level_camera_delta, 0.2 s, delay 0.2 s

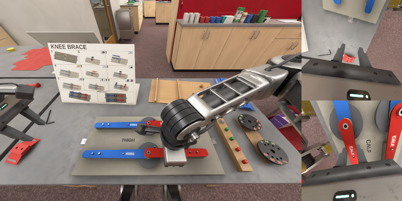R 57 373 106, 0 100 0, -1 0 100, 28. L -350 277 141, 0 100 0, 1 0 -100, 40. Base. Head 0 47. Camera 429, 0 73 68, 100 0 0

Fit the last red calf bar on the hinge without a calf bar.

R499508500500500500490 L500500500 B500500500
